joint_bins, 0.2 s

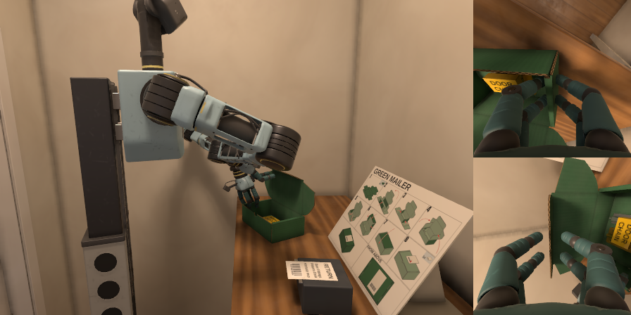R joints 66 16 -105 119 -8 -97 -80, 449 38 1022, 92 13 -37, -37 -5 -93, 26, tips 19 -21 131, 19 21 131, -19 21 131, -19 -21 132. L joints 47 54 -84 114 42 -61 -15, 420 162 838, 28 -13 -95, -9 98 -17, 5, tips 19 11 131, 19 -10 131, -19 -10 131, -19 11 131. Torso joints 781. Base. Camera 19 -887 1260, 30 94 -19, 95 -31 -1

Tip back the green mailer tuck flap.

135 162 135 148 143 152 125 60 128 128 128 128 128 128 128 128 128 128 128 128 128 128 128 128 128 128 128 0 128 134 131 128 120 132 128 118 134 128 138 132 128 128 128 128
